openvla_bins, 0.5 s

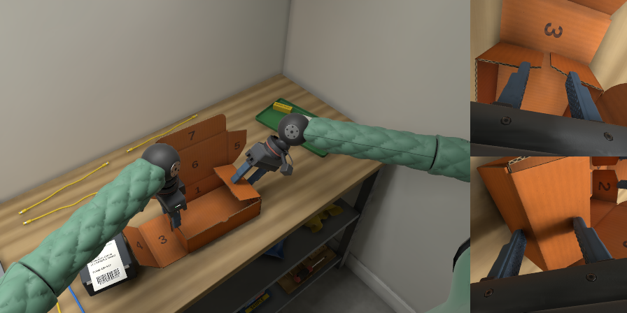R 22 68 1091, -65 67 36, -61 -18 -77, 59. L -169 158 1013, 0 69 72, -59 -58 56, 45. Base. Camera 920, 1 -70 -72

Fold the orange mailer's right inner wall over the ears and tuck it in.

123 135 134 182 169 109 109 128 128 128 128 128 128 106 128 128 128
